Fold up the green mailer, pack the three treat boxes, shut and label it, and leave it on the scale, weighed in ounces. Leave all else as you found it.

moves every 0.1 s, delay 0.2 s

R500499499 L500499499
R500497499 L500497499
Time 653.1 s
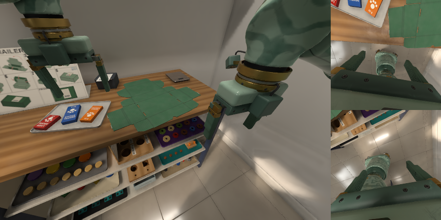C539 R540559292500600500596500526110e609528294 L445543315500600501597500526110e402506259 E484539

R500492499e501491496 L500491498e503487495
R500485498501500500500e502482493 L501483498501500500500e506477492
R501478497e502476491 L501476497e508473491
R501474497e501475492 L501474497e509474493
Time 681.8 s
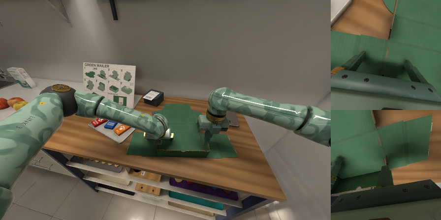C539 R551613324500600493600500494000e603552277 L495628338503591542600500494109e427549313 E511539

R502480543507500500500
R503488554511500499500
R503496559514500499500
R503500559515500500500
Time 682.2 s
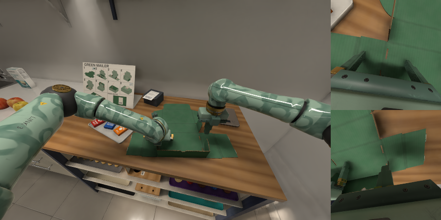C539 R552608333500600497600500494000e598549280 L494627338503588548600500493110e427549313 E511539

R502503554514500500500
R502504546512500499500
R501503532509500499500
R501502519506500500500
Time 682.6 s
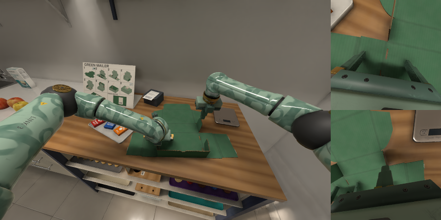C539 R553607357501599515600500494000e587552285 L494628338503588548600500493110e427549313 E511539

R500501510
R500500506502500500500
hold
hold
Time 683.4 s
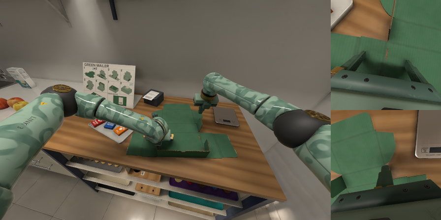C539 R554609368501597524600500495000e580553287 L494628338503588548600500494110e427549313 E511539

R497527501500498500500 L498511502
R497524497500498500500 L498511503
R500512494
R501501491
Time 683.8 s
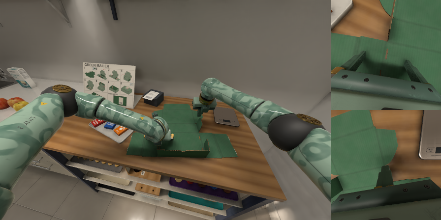C539 R553615368501597524600500497000e578557287 L495628339503588547600500493109e428550313 E511539

R500494490
R500491485
R500490479498500500500
R500492474496500500500
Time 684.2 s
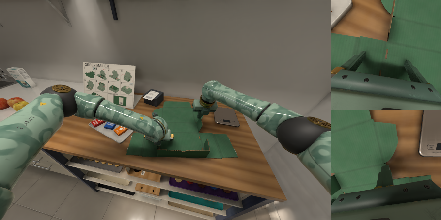C539 R553614364501597525600500497000e583557286 L495628338504588547600500492109e427550313 E511539

R499495469495500500500
R499501467494500500500
R499507466494500500500
R499512468494499500500
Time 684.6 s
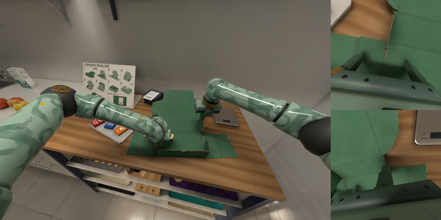C539 R552609354501597523600500497000e593555282 L495628339504588547600500492109e427550313 E511539

R499516470494500500500e513501493
R499517474
R500515480
R501513488
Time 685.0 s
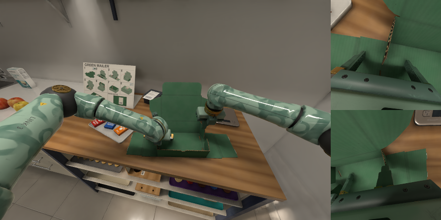C539 R552612340501599517600500497000e600554279 L495628339504588547600500492110e427550314 E511539

R501510494
hold
hold
hold
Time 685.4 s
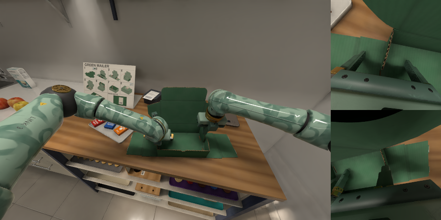C539 R551614335501599517600500497000e604554277 L495628339504588547600500492110e427550314 E511539

L498508501504498501490
L497505500506498500460
L498505499505499501460
L498505499504499501460
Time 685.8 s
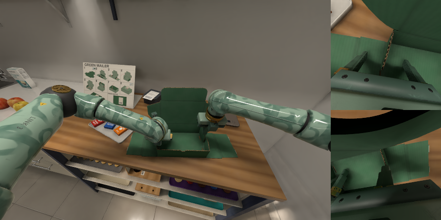C539 R551614335501599516600500497000e603554276 L494627339504587549600499493085e427550313 E511539

L499506499503500500460
L499507499503500500468
L499507500
hold
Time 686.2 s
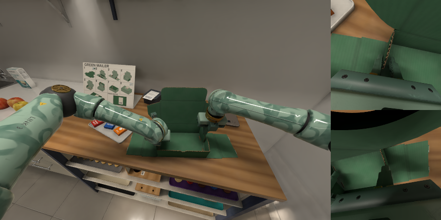C539 R551614335501599516600500497000e603554276 L494627339504586550600500494008e427550313 E511539

hold
R502503501
R507491497502501499500
R515479493504502498500
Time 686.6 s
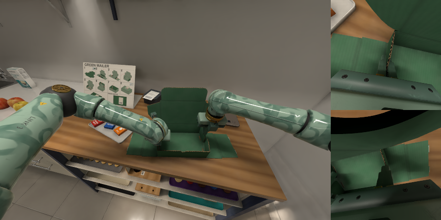C539 R551614335501599516600500496000e604554276 L494627339503586551600500494003e427549313 E511539

R529479489504502497500
R541489488502501495500
R549500491496500494500
R550507494490501493500
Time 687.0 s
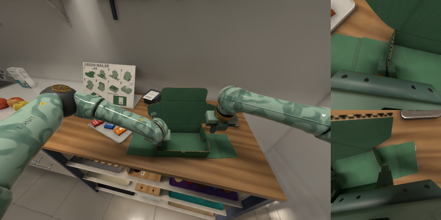C539 R561607331505598521600497494000e610550272 L494626339503586551600500494003e427549313 E511539

R549513496489501494500
R546517497490501497500
R539519498492501500500
R530518499494501501500
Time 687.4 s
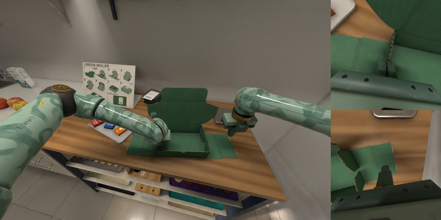C539 R582611328513599509599488494000e617549265 L494626338503586551600500494003e427549313 E511539

R520513499496500501500
R512509500497500501500
R507505500
R504503500
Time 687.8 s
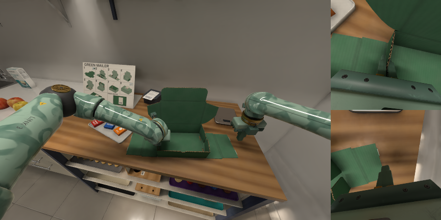C539 R593617327511599500599489495000e619553262 L494626338503586551600500494003e427549313 E511539

hold
hold
hold
R482488498499500501500 L499508499502500501507
R465476494499499503500
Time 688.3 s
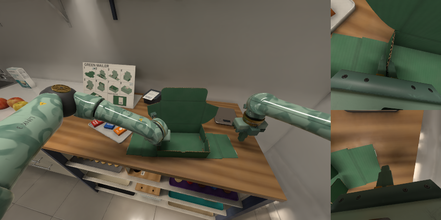C539 R595618327510599499599490494000e619554261 L494627338503586551600500494003e427549313 E511539

R457473493499499503500
R456477492498499503500
R454485491497499504500
R453493490497500504500
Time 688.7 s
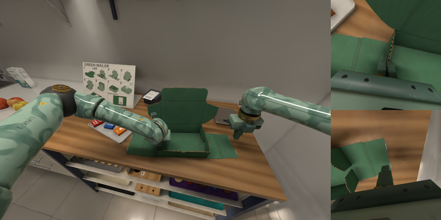C539 R583610325507600499600493495000e617549264 L494627338503586551600500494003e427549313 E511539

R451498490497500503500
R452502490497500503500
R463510492497500503500
R477516495 L499507500
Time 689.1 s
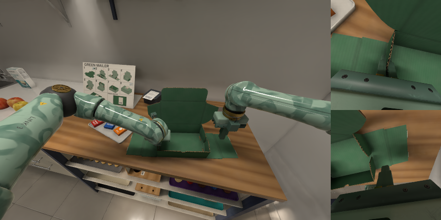C539 R562606321503600495600497496000e611546271 L494627338503586551600500494003e427549313 E511539

R490515498 L499503500
R497511500 L499500500
R500508503 L499499500
R501509507 L499500499502501500507
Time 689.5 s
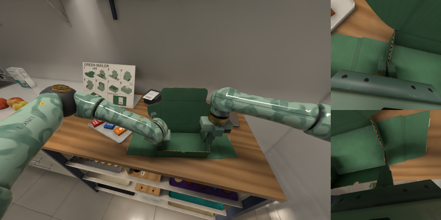C539 R551612319500600493600499496000e605549275 L494627338503586551600500494003e427549313 E511539

R501510509
R501510509 L501501500
R501508505 L502502500
R501507502 L501504500
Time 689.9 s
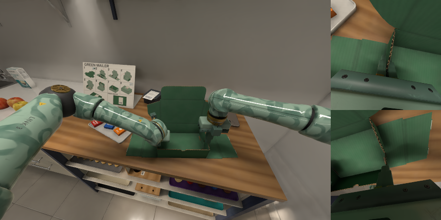C539 R551613322500600493600500496000e604550276 L494627338503585552600500494003e427550313 E511539

L501506500
L501507500
L501506500499500500500
hold
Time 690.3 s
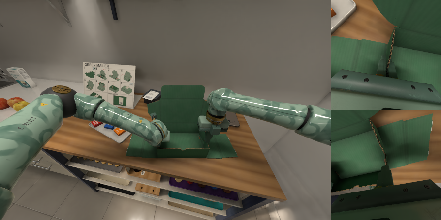C539 R551614323500600493600500496000e603551277 L494627339503585553600500494003e427550313 E511539

hold
R501495518507500500500
R500486534513499500500
R500490538516499501500
R501500533515500500500
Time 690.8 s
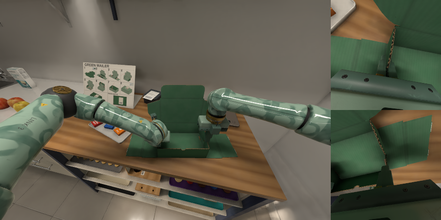C539 R551613326501600496600499496000e602550277 L494627338503585552600500494003e427550313 E511539

R501507520510500500500
R500509507
R501508498
R501509493
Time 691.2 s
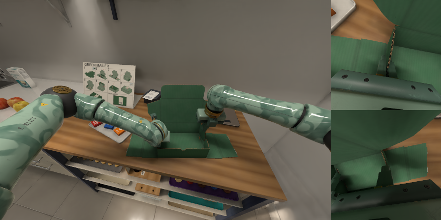C539 R551612338501599514600500497000e601552278 L494627338503585552600500494003e427550313 E511539

R501511489
R501511489
R501509493
hold
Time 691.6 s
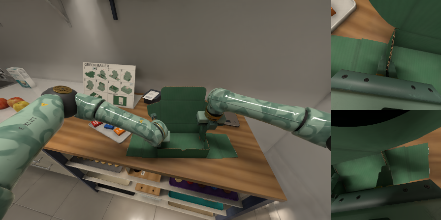C539 R551614336501599517600500497000e603553277 L494627338503585552600500494003e427550313 E511539

hold
L501505501500501500490
hold
hold
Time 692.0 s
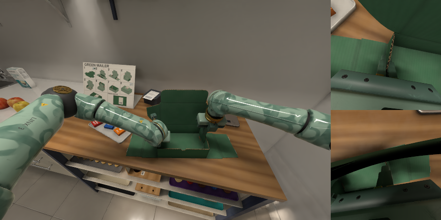C539 R551614335501598517600500497000e604554276 L494627338503585552600500494003e427550313 E511539

R502504498
R508491495500500499500
R517478492503500498500
R530479491504501497500
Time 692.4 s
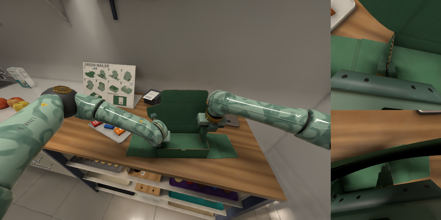C539 R551614334501599517600500497000e604553276 L494627338503585552600500494003e427550313 E511539

R543490490502500495500
R549500492496500494500
R550506494491501493500 L500505500
R549512496489501494500
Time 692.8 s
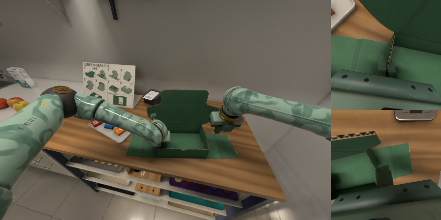C539 R563607331506598521600495497000e613549269 L494627338503585552600500494003e427550313 E511539

R546516498489501497500
R539518499491501499500
R530518499494501501500
R521514499496501501500
